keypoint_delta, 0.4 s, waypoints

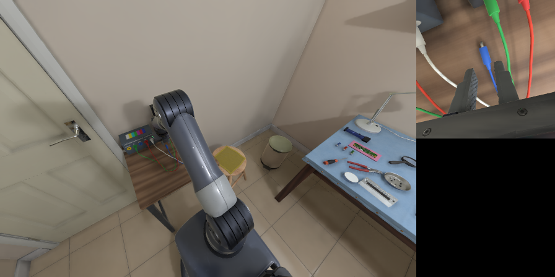R -275 675 591, -13 96 23, 88 1 47, 24. Base. Camera 743, 0 73 68, 100 0 0

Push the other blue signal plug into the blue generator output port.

R491554514503500500502498501 B500500500
